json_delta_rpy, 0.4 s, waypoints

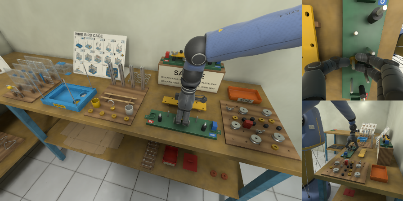R 613 46 13, 0 1 -100, -100 -9 0, 11, tips 0 -18 157, 15 16 160, -15 15 160. Camera 134 27 543, 69 27 -67, 36 -93 0

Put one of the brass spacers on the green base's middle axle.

{"arm": {"position": {"x": 2.1, "y": -3.8, "z": 29.2}, "rotation": {"roll": -0.1, "pitch": 0.0, "yaw": 0.0}, "grip": 0.19, "thumb": {"thumb_x": 0.0, "thumb_y": -11.2, "thumb_z": 0.9}, "index": {"index_x": 0.0, "index_y": 11.2, "index_z": 0.0}, "middle": {"middle_x": 0.0, "middle_y": 12.2, "middle_z": -0.1}}}
